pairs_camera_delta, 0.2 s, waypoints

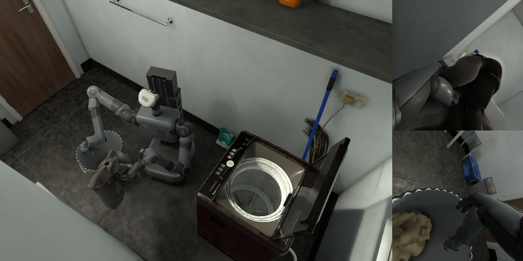R -830 161 1919, 7 26 96, -99 16 3, 83, tips 17 -3 123, 28 96 125, 6 96 125, -17 96 121. L -468 240 1430, -100 -2 4, 3 -83 56, 2, tips 19 -44 119, 25 -64 125, 6 -62 125, -14 -59 122. Base. Camera 2237, -1 -56 -83

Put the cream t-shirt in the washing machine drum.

R: position x=-4 y=+19 z=+43 rotation rx=-3.0 ry=+0.8 rz=-1.8 grip=-1 thumb thumb_x=+0 thumb_y=+1 thumb_z=+0 index index_x=+0 index_y=-1 index_z=+0 middle middle_x=+0 middle_y=+0 middle_z=+0 ring ring_x=+0 ring_y=-1 ring_z=+0 | L: position x=+0 y=+0 z=+0 rotation rx=+0.0 ry=-0.1 rz=+0.0 grip=-2 thumb thumb_x=+4 thumb_y=-28 thumb_z=-16 index index_x=-2 index_y=+27 index_z=-12 middle middle_x=+0 middle_y=+15 middle_z=-7 ring ring_x=+0 ring_y=+3 ring_z=-1 | base forward=+0 left=+0 turn_left=+0.0
